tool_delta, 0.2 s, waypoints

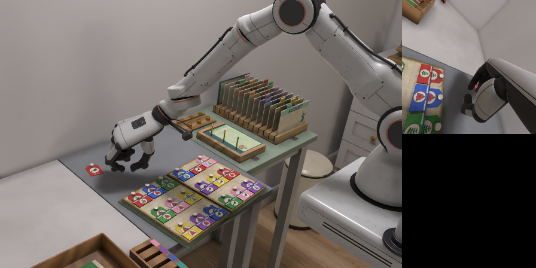R -148 787 1172, -14 98 13, -93 -8 -36, 3, tips 24 48 155, 25 85 157, 9 61 105, -14 57 94, -31 55 85. Base. Camera 825, 5 48 88, 100 -9 0

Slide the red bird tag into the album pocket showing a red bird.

R462535509499499504501t500501500i500499500m500500500r500500500l500500500 B500500500
